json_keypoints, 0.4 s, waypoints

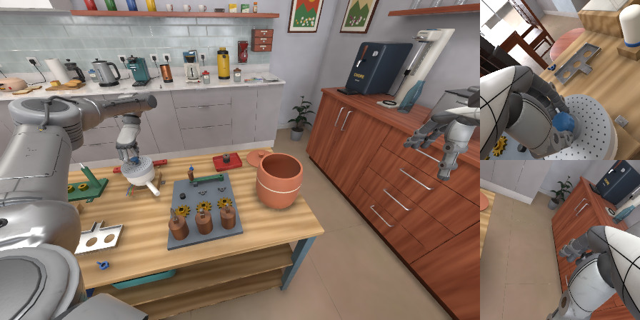R 567 -290 373, 0 0 -100, 100 0 0, 104, tips 9 -10 133, 25 112 135, 7 113 135, -11 113 131. L 536 643 165, 0 0 -100, 95 30 0, 23, tips 15 -31 134, 26 -71 135, 7 -71 135, -11 -46 60. Base. Head 18 38. Camera 138 28 609, 75 24 -62, 31 -95 0
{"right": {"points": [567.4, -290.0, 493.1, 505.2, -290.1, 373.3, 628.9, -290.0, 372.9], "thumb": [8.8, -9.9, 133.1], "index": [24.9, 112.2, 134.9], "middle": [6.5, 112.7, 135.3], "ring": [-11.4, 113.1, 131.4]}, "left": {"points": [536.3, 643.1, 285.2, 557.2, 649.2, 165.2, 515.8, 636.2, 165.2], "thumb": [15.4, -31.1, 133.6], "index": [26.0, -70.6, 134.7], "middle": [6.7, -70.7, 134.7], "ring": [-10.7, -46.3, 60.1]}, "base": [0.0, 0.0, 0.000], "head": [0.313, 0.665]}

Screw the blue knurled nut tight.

{"right": {"points": [567.3, -290.5, 493.1, 505.1, -290.4, 373.2, 628.8, -290.3, 372.9]}, "left": {"points": [536.1, 642.8, 286.5, 557.2, 650.5, 166.5, 514.4, 635.6, 166.6], "thumb": [15.2, -29.9, 132.9], "index": [26.0, -71.6, 134.7], "middle": [6.7, -71.8, 134.9], "ring": [-10.6, -45.5, 60.7]}, "base": [-0.1, 0.0, 0.001]}
